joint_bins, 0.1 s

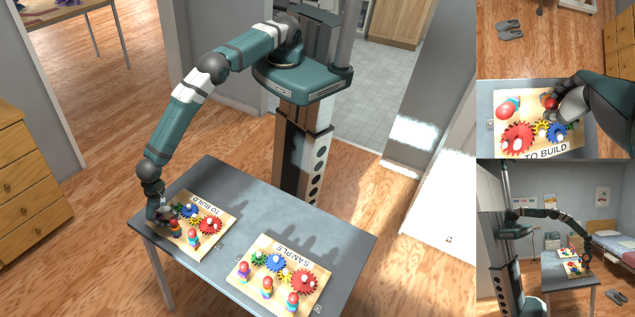R joints -11 85 49 46 36, 647 148 100, -55 25 -80, 73 -33 -60, 26, tips 15 25 125, 21 66 125, 4 65 125. Torso joints 859. Base. Camera 852 863 1020, -42 -61 -67, -82 57 -2

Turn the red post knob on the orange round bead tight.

129 123 140 121 169 27 128 128 128 128 128 128 128 128 128 128 128 128 128
